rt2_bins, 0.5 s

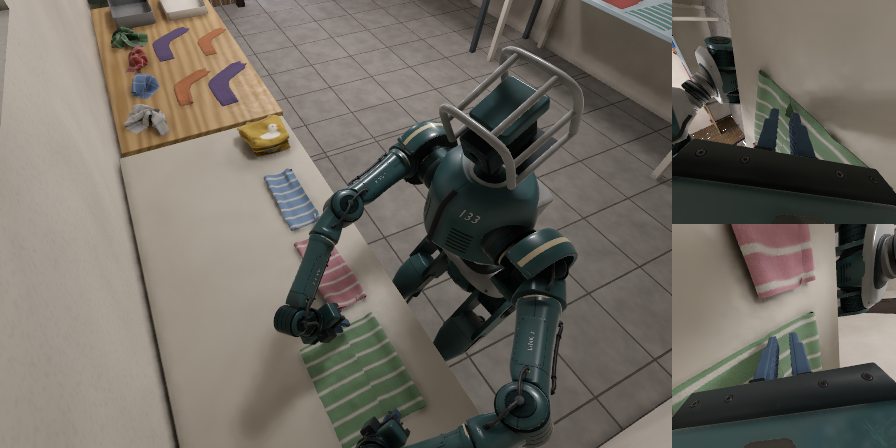R 433 50 897, -64 -3 -77, -77 1 64, 16. L 432 301 895, -61 -41 -67, 74 0 -67, 16. Base. Camera 663 458 1879, -29 -57 -77, -90 44 1

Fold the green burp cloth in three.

0 144 128 136 122 112 113 209 144 131 136 145 112 136 208 128 128 128
